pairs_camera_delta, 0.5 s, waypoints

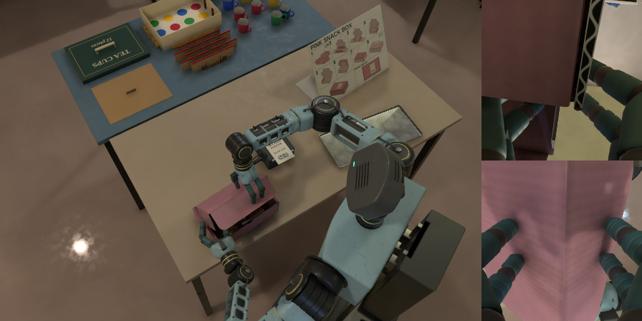R 30 102 1432, 16 66 74, 59 54 -61, 72, tips 18 -44 131, 19 44 131, -19 45 131, -19 -45 131. L -109 219 1446, -49 -72 48, -86 47 -18, 28, tips 18 22 131, 19 -22 131, -19 -22 131, -19 21 131. Base. Camera 2224, -2 -52 -85

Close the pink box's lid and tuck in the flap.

R: position x=+0 y=+0 z=+0 rotation rx=-0.2 ry=-0.1 rz=-0.3 grip=+1 thumb thumb_x=+0 thumb_y=+0 thumb_z=-1 index index_x=+0 index_y=+1 index_z=+0 middle middle_x=+0 middle_y=+0 middle_z=+0 ring ring_x=+0 ring_y=+0 ring_z=+0 | L: position x=+18 y=+21 z=-15 grip=-1 thumb thumb_x=+0 thumb_y=+0 thumb_z=+0 index index_x=+0 index_y=+0 index_z=+0 middle middle_x=+0 middle_y=+0 middle_z=+0 ring ring_x=+0 ring_y=+0 ring_z=+0 | base forward=+0 left=+0 turn_left=+0.0
